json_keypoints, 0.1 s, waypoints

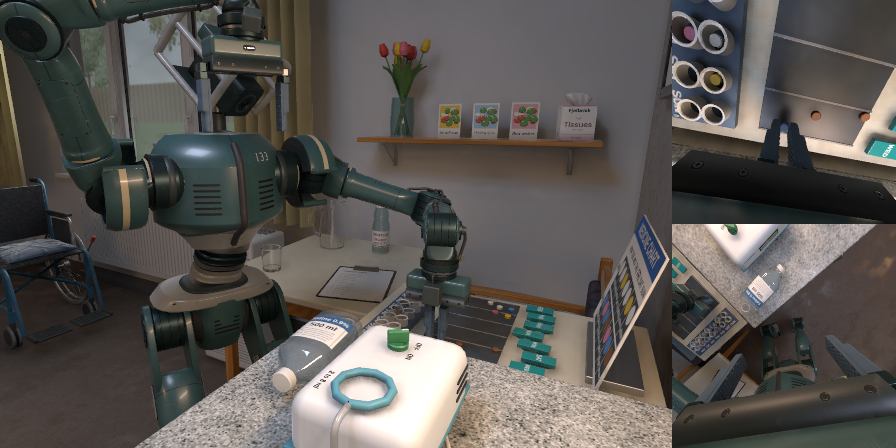R 347 -63 1284, 0 0 -100, 0 -100 0, 110. L 466 253 889, 0 0 -100, 90 44 0, 12. Base. Camera 999 -333 1287, -81 54 -23, 56 83 0
{"right": {"points": [346.9, -63.5, 1404.3, 346.9, 1.6, 1284.3, 346.8, -128.4, 1284.2]}, "left": {"points": [465.4, 252.8, 1008.8, 480.0, 259.8, 888.9, 451.6, 246.0, 888.8]}, "base": [0.0, 0.0, 0.000]}

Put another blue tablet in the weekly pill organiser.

{"right": {"points": [346.6, -63.6, 1405.3, 346.7, 1.5, 1285.4, 346.6, -128.5, 1285.3]}, "left": {"points": [467.2, 252.6, 1022.6, 476.2, 257.1, 902.6, 458.2, 248.4, 902.6]}, "base": [-0.7, -0.1, 0.000]}
